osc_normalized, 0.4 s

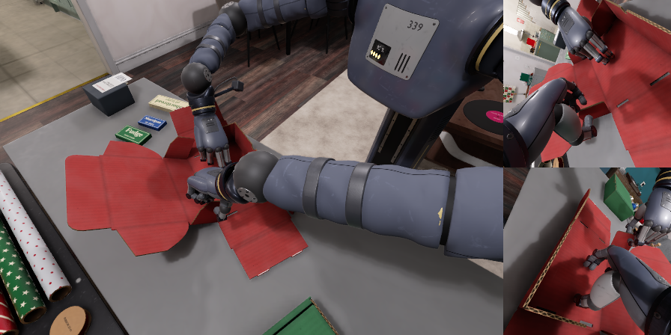R 523 -126 18, 11 0 -99, 9 100 1, 57, tips 15 11 124, 23 82 125, 6 84 125, -10 40 66, -22 39 60. L 602 32 67, 35 -1 -94, -7 100 -4, 11, tips 17 -28 107, 17 -66 108, 6 -43 73, -10 -40 66, -21 -39 59. Base. Camera 644 337 526, -28 -59 -75, -88 47 -5

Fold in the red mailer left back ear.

[0.000, 0.000, 0.000, 0.000, 0.000, 0.000, -0.29, 0.000, 0.000, 0.000, 0.000, 0.000, 0.000, 0.000, 0.000, 0.000, 0.000, 0.000, 0.000, 0.000, 0.000, 0.000, 0.017, 0.003, -0.001, 0.000, 0.000, 0.000, 0.92, 0.006, -0.032, 0.000, 0.007, 0.032, 0.000, 0.000, 0.000, 0.000, 0.000, 0.000, 0.000, 0.000, 0.000, 0.000, 0.000, 0.000, 0.000]
